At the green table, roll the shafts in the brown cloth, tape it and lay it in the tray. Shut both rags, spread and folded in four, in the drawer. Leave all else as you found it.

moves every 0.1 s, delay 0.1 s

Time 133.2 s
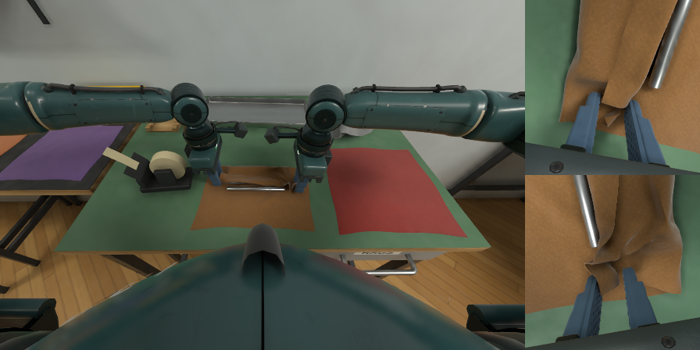C550 R524602325493600501501500600022e599540303 L470605332507600499499499400026e399535302 E500550

hold
hold
hold
R500500500500500500494 L500500500500500500493
hold
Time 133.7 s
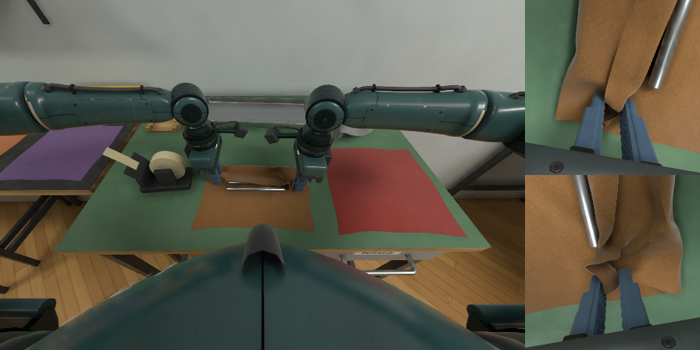C550 R524602325493600501501500600010e599540303 L470605332507600499499499400012e399535302 E500550

L500500500500500500497
hold
L500500500500500500506
hold
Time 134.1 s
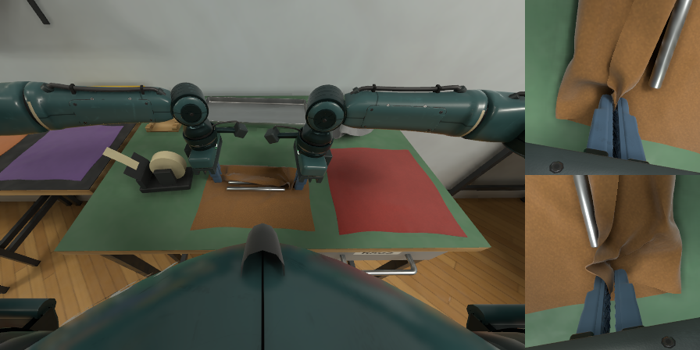C550 R524602325493600501501500600007e599540303 L470604332507600499499499400003e399535302 E500550

hold
hold
R500500500500500500495 L500500500500500500495
hold
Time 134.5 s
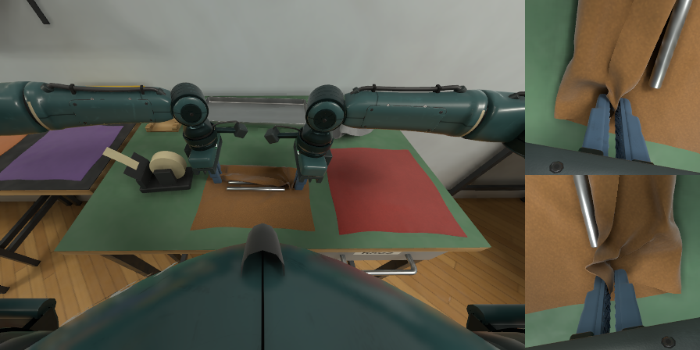C550 R524602325493600501501500600002e599540303 L470605332507600499499499400005e399535302 E500550

hold
hold
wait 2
R500498501 L500498500
R500495502 L499496500
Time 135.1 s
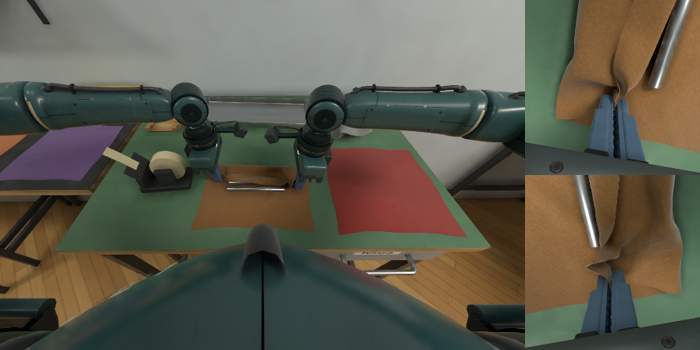C550 R524601325493600500501500600002e599540303 L470604332507600499499499400002e399535302 E500550

R501490502499500500500 L499491500
R501487503 L499488501501500501500
R501485505 L498486502
R501485506 L499486503
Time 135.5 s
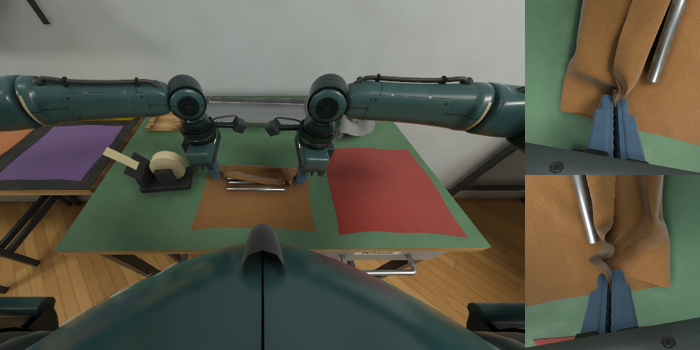C550 R524596327493600500501500600002e599537303 L470600332506600500499500400002e399533302 E500550

R501486509 L498487505
R501488511 L498489506
R501489512 L498489506
R501489513 L498489506
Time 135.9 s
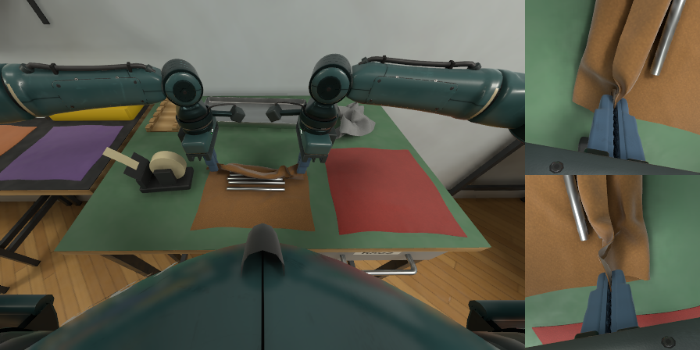C550 R525591331493600500501500600002e598535303 L469594334506600500499500400002e399531301 E500550

R501489513 L498489507
R501489513 L498490507e502492500
R501490512 L498490506
R501491511e495493502 L499491506
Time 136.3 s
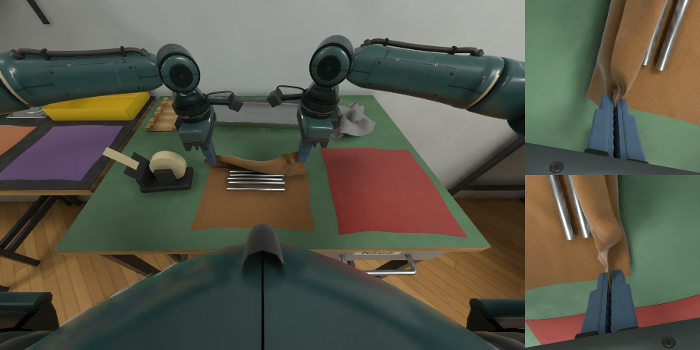C550 R525586337493600500501500600002e596533304 L468590337506600500499500400002e399528301 E500550

R500493508 L499493505
R500495505 L499495503
R500497503
R500499501
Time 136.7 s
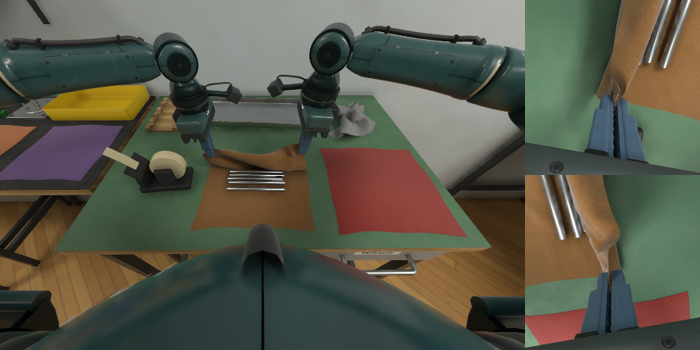C550 R525583339493600500501500600002e595532304 L468587339506600500499500400002e399528301 E500550

hold
hold
hold
R500501503 L500501503
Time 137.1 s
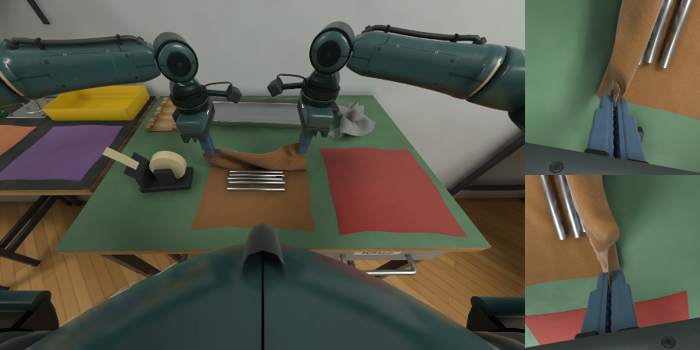C550 R525583339493600500501500600002e595532304 L468587339506600500499500400002e399528301 E500550

R500502506499500500500 L499501506499500499500
R501504511498500500500 L499502509498500499500
R501505515497500500500 L499503513497500500500
R501505518497501500500 L499503515497500500500
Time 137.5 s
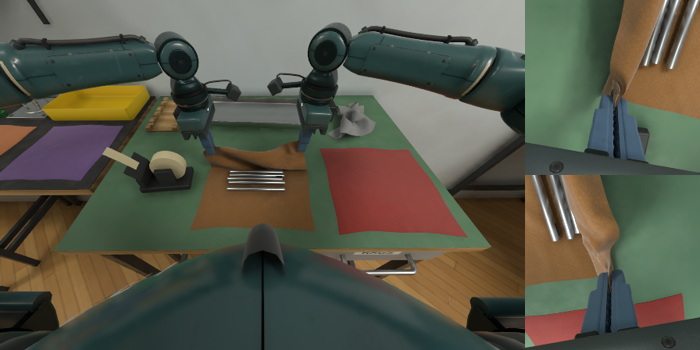C550 R526585344493600497501503600002e593533306 L467588343507600498499498400002e401529303 E500550

R501505518497500500500 L498503516497500500500
R501506518497500500500 L498504515497500500500
R501507518497500500500 L499506515497500499500
R501509517497500500500 L499507514497500499500
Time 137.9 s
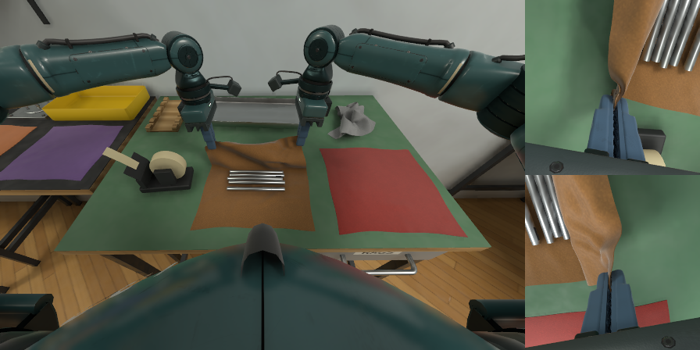C550 R526587352493599492501508600002e588535308 L467590349507599493499493400002e405531305 E500550

R501511516497500500500 L499508514497500500500
R501513515498500500500 L499511513497500500500
R501515514498500500500 L499513512497500500500
R500515513497500500500 L499513511498500500500
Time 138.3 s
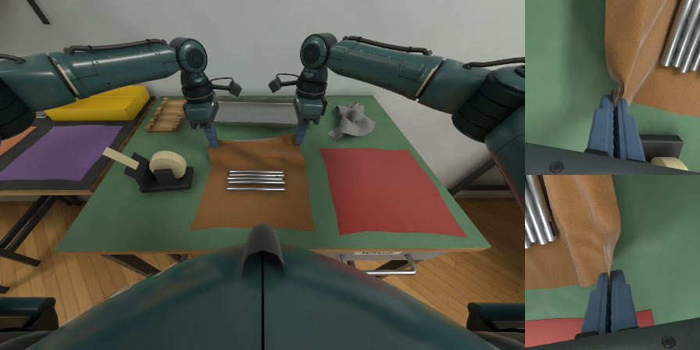C550 R527593358493599488501512599002e582538311 L466595355508599488499488401002e410534308 E500550

R500515512497500500500 L500513511498500500500
R500515512498500500500e486504505 L499513511497500500500
R500514511498500500500 L499512509
R500510508 L499509507499500501500
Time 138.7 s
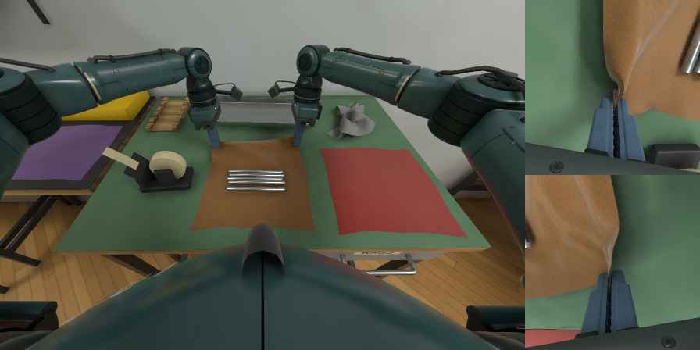C550 R527599363493598484501516599002e576541312 L466600359508598484499484401002e415538310 E500550

R500507504499500500500 L500506505499500501500
R501503503
hold
hold
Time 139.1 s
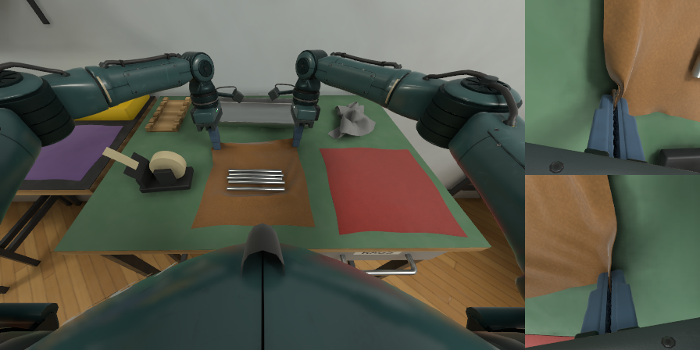C550 R527601365493598483501517599002e574542313 L466602361507598483499483402002e417539311 E500550

hold
hold
hold
hold
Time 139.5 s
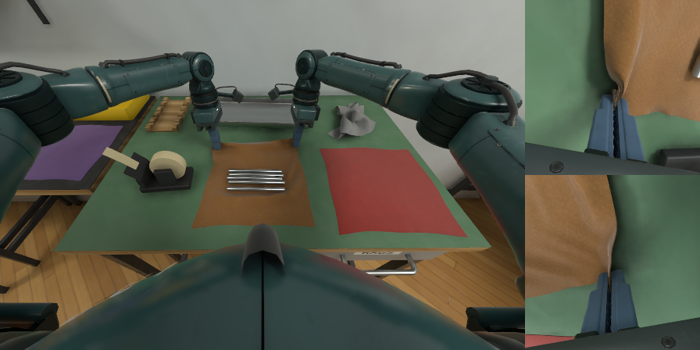C550 R527601365493598483501517599002e574542313 L466602361507598483499483401002e417539311 E500550

R500500500499500500510 L500500501500500500510
R500500500499500500505 L500500501500500500505
R499500500500500500510 L500500500500500500506
hold
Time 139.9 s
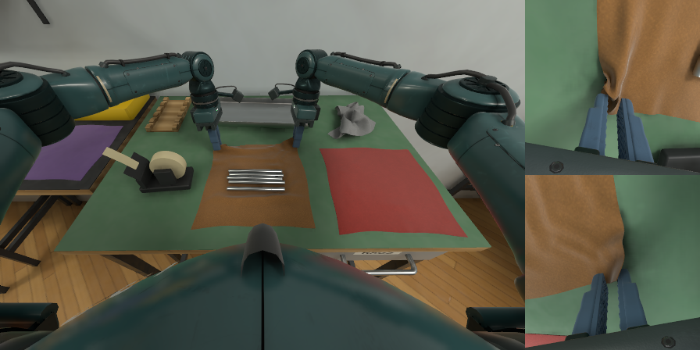C550 R527601365493598482501518598003e573542313 L466602361507598483499483401008e417539311 E500550

R500499500500500500523 L500500500500500500518
hold
R500494502501500500532 L500494502501500500512e499494499
R500483504505500500500 L500483504504500500500e495488497
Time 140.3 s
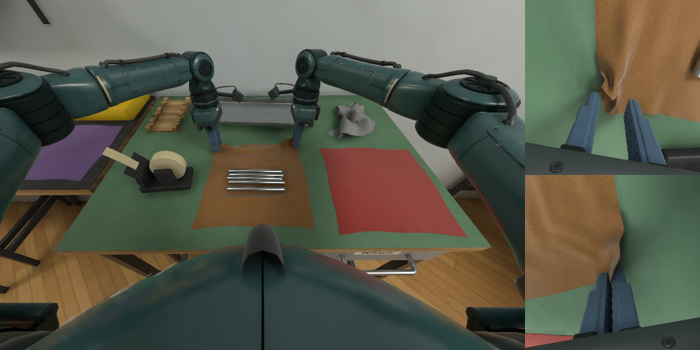C550 R527601365493598483501517598011e573542313 L466602361507598483499483401034e417539311 E500550

R499477501507500500535 L501477501507500500512e491485496
R496480493506500500500 L504481494506500500500e489486494
R493486486504500500527 L506486488505500500513e488490494
R491493480503500500500 L508492483e490493495
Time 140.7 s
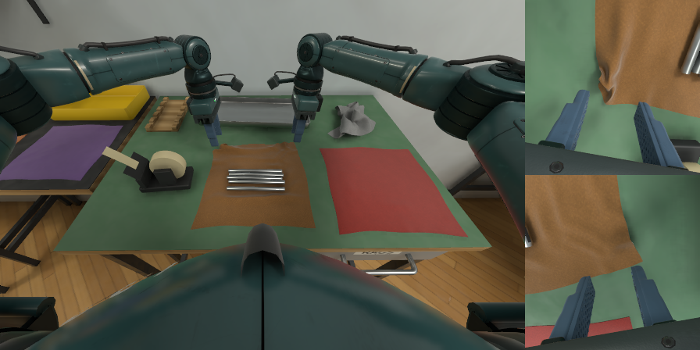C550 R525591363493599492501509600047e579537311 L468593359507599492499492400055e412532309 E500550

R490497476502500500520 L509497479502500500512
R490498475502500500500 L510499478502500500500
R490498475502500500512 L510498478502500500512
R490498475502500500500 L509498478501500500500
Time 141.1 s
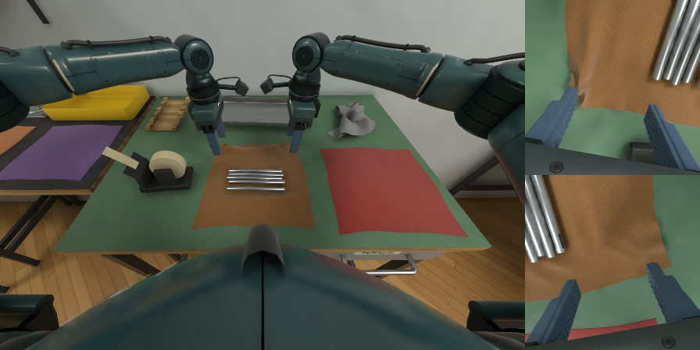C550 R521590352493600495501505600076e584536310 L472591350507600496499496400076e409530307 E500550

R489498475501500500511 L509499478501500500511
R489498475501500500500e504494498 L510498478502500500500
R490498476502500500511 L510498479502500500510
R491498477 L509498479502500500500
